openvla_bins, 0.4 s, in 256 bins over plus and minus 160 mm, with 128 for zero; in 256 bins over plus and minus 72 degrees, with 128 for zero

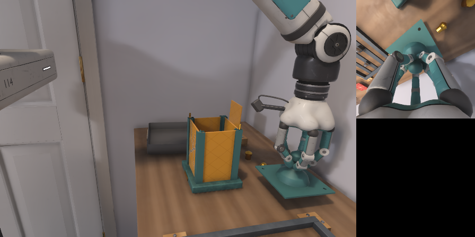R 264 97 508, -2 94 34, 98 -5 18, 11, tips 0 -13 146, 12 -4 146, 8 11 146, -8 12 146, -13 -4 146. Base. Camera 342, 1 -94 -34

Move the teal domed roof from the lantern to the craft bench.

128 148 135 128 128 128 30 128 128 128 128 128 128 128 128 128 128 128 128 128 128 128 128 128 128
